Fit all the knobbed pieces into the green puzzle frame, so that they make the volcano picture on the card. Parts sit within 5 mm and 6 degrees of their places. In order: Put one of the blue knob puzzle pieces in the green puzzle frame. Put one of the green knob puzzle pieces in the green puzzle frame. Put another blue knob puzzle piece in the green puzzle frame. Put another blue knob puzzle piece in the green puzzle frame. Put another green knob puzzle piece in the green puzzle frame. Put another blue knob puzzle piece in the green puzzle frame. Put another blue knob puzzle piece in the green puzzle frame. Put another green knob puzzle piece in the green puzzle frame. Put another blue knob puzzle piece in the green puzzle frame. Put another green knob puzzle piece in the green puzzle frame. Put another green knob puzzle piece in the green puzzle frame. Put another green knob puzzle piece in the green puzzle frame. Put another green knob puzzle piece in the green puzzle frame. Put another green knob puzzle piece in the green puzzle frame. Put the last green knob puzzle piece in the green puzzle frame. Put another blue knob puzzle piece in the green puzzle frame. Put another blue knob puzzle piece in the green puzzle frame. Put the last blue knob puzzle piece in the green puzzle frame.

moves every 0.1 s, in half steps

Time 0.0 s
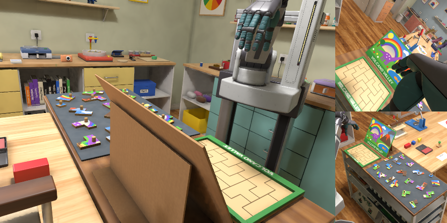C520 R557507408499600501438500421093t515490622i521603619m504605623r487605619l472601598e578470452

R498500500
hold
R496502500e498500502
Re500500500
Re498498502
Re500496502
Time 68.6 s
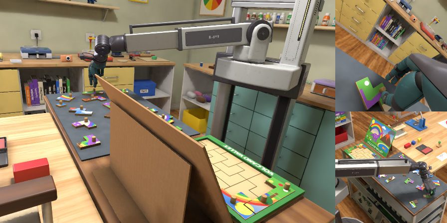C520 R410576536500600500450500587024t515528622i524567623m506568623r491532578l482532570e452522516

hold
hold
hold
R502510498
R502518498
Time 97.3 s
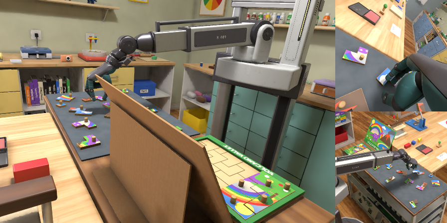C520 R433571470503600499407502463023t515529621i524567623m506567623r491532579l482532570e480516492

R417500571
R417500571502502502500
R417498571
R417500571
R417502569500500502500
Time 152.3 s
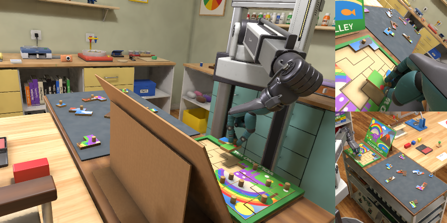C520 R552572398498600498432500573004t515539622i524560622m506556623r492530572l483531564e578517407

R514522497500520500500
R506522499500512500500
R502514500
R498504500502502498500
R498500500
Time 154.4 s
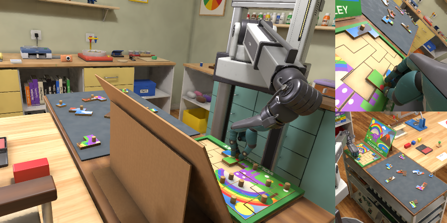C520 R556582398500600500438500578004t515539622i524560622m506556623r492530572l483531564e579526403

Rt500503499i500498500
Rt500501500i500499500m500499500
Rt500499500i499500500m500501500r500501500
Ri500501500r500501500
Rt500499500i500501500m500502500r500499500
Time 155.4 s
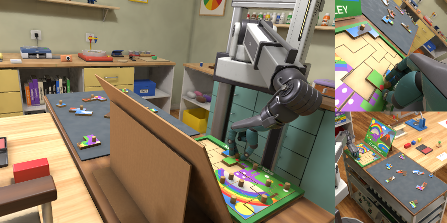C520 R556582398500600500438500578020t515531623i524568623m506565623r492530574l483531566e579526403

Ri500502500r499501503l500501502
Ri500499500r500501502l500501502
R498498500i500498500r500501502l500501502
R496482500i500498500l500501502
R492466503500498500500i500498500l500500503
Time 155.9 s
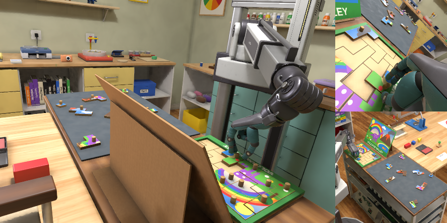C520 R555579398500600500438500578025t515528622i524568623m506567623r491532578l482532569e579525403

R473456513500492500500l500500502
R448454523500484500500
R425466536500476500500
R408480544500470500500
R400492546500468500500
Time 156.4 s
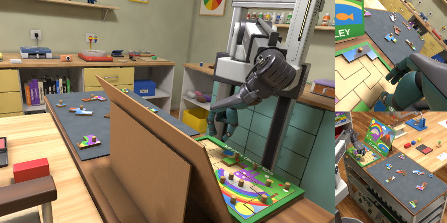C520 R538570406501600500424501564024t515528622i524567623m506567623r491532578l482532570e569517414

R398498549500468502500
R400500548500468502500
R400500548500468502500
R398502549500468502500
R398502549500468502500
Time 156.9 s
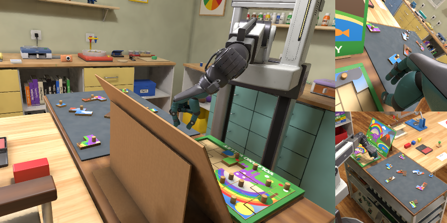C520 R512570420501600500408501539024t515528622i524567623m506567623r491532578l482532570e551516433

R398502549498466502500
R398500549498466502500
R398500549500468502500
R400502546500468502500
R398502549498468502500
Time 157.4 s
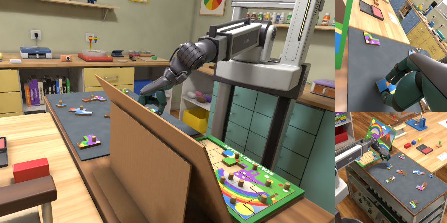C520 R486570433501600500400501510024t515528622i524567623m506567623r491532578l482532570e531516451

R398502549498468502500
R398500549498468502500
R398500547500468502500
R398502547500468502500
R398502547498468502500
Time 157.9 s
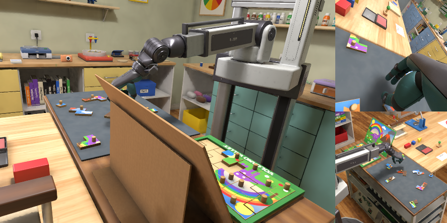C520 R459570446501600501402501480024t515528622i524567623m506567623r491532578l482532570e508516468

R398502549498468502500
R398502549500468502500
R400502548500468500500
R400500546498468500500
R398500547498468502500
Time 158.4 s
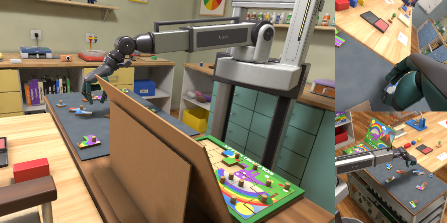C520 R433571459501600500413501451024t515528622i524567623m506567623r491532578l482532570e481517484

R398500547500468502500
R400500548500468502500
R400500548500468500500
R402502548500468500500
R404506546500470502500
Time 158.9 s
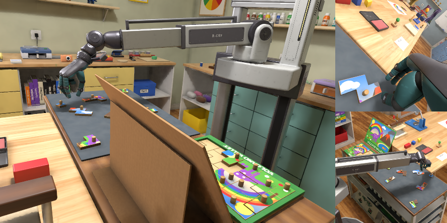C520 R406571473501600500431500428024t515528622i524567623m506567623r491532578l482532570e450517499

R414514541500472502500
R429520533500476500500
R452524521500486500500
R475522511500492500500
R490514505
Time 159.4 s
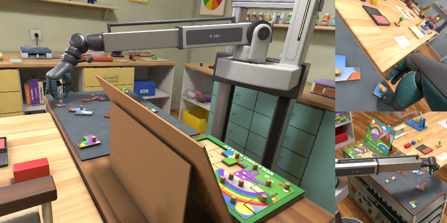C520 R393576480501600500443500418024t515528622i524567623m506567623r491532578l482532570e430522508

hold
hold
hold
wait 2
R502500496
hold
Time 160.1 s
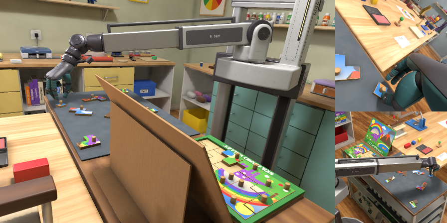C520 R393576479500600500443500418024t515528622i524567623m506567623r491532578l482532570e430523508

hold
hold
R500506502
R502512504
R502520502
R500522500
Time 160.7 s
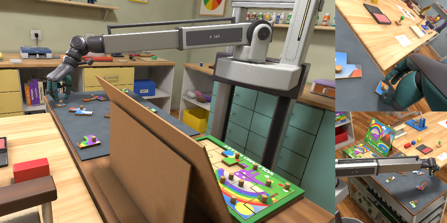C520 R393579480500600500443500418024t515528622i524567623m506567623r491532578l482532570e430525508

R500520498
R500512500
R500506500
hold
hold
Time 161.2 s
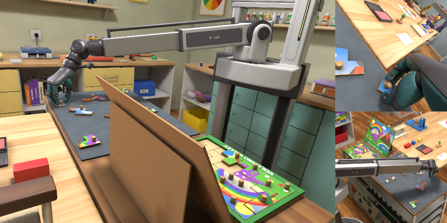C520 R393582480500600500443500418024t515528622i524567623m506567623r491532578l482532570e430527508

hold
Rt500505499i500497500m500497500
Rt500506499i500496500m500495500
R502500496t500506500i500496500m500495500
Rt500504500i500495499m500495500
R500500498t500504500i500495499m500495500
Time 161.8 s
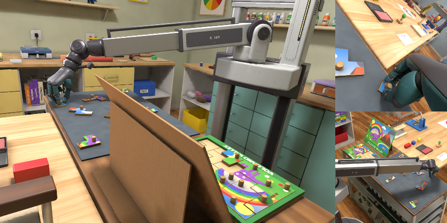C520 R393582480500600500443500418011t515534622i524561622m506561623r491532578l482532570e430527508

Rt500504500m500495500
Rt500504500i500499500m500495500
Rt500504500m500495500
Rt500499500m500500499
Rt500502499i500503500m500498499
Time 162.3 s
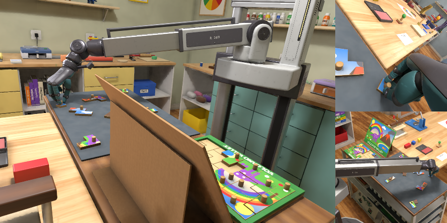C520 R393582480500600500443500418006t515537623i524560622m506556623r491532578l482532570e430527508

Rt500505498i500501500m500497499r500499497l501500499
Rr500499496l501500497
R500490500r500499496l501499497
R500472500i499498500r500499496l501499497
R510458495500504500500r500499496
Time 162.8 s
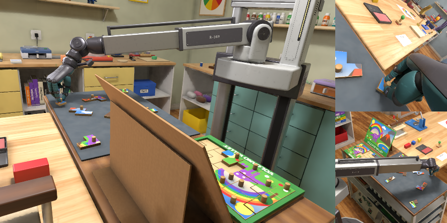C520 R393578480500600500443500418003t515540621i524562623m506554623r492530574l483531566e430525508

R529452485500510500500r500499496
R554458474500520500500
R579470464500528500500i500497499l501500500
R594484456500534500500
R600492456500536500500
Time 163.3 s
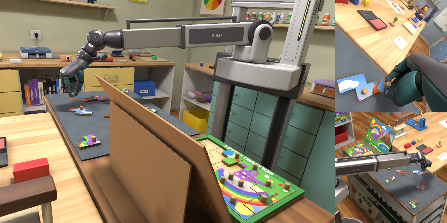C520 R411570472500600500425500434003t515539621i524561622m506553622r492530572l483531564e451517500

R600498456500536500500
R600500456502536498500
R598502454502536498500
R598500454500536500500
R600500454500536500500
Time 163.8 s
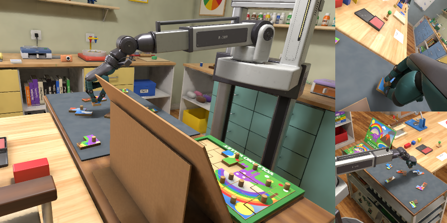C520 R438570459500600500407500462003t515539621i524561622m506553622r492530572l483531564e482516485

R600500456500536498500
R598500456500536498500
R598500454500538498500
R600502454500538498500
R600502456502536498500
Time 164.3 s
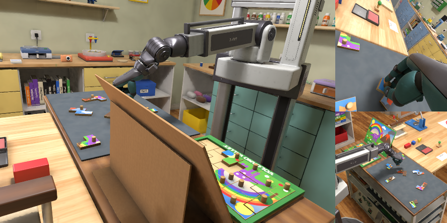C520 R465569447500600499400500496003t515539621i524561622m506553622r492530572l483531564e510516469

R598502456502536496500
R598502456500536496500
R598502454500538498500
R598502456500538498500
R598502456502536496500
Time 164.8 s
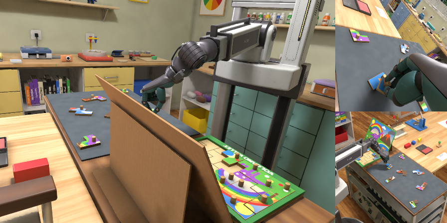C520 R491569435499600499404500529003t515539621i524561622m506553622r492530572l483531564e532515453

R600502454502536496500
R598502454500538496500
R598502454500538496500
R600502456502536496500
R600502456502536496500
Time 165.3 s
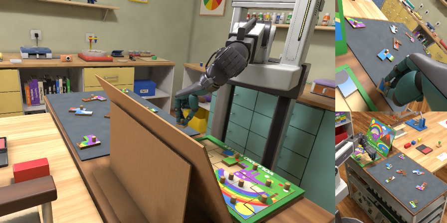C520 R518569423499600499420500560003t515539621i524561622m506553622r492530572l483531564e551515435

R598504454499536494500
R598506454499536494500
R592510458502534496500
R581518464502532496500t502503500
R559524472499524494500
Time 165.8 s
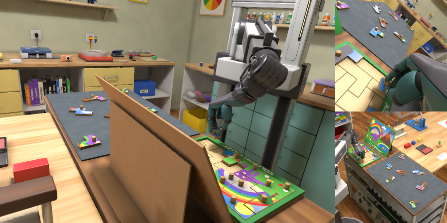C520 R542572412499600499442500581003t515539622i524561622m506553622r492530572l483531564e567517418

R536524482499514494500
R517518490500506496500
R504510496
hold
hold
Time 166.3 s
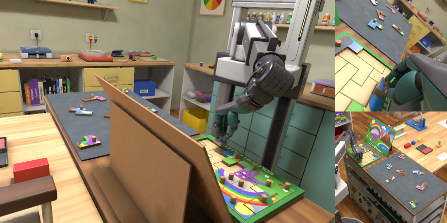C520 R546575411500600498445502584003t516539622i524562622m506553622r492530572l483531564e569520414

Rt500503499
hold
hold
R496500500
hold
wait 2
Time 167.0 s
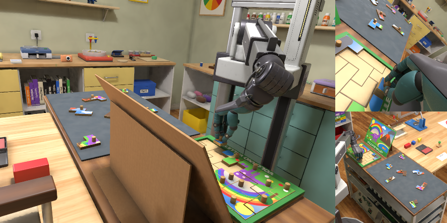C520 R545575411500600498445502583003t515540622i524562622m506553622r492530572l483531564e569520414

R500506500502502500500
R502514500504502500500
R502518500
R500520500
R498518500
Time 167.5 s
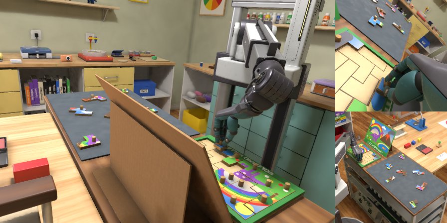C520 R546579411501600500446500584003t515540622i524562622m506553622r492530572l483531564e569524413

R498514500
R502510500
R506506499
R506506499
hold
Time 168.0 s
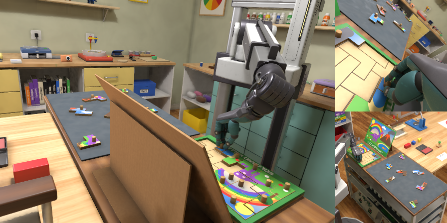C520 R547582410500600500446500584003t515540622i524562622m506553622r492530572l483531564e570526413

R498502500
hold
hold
Ri499498500
Rt500501500i500499500r500500499
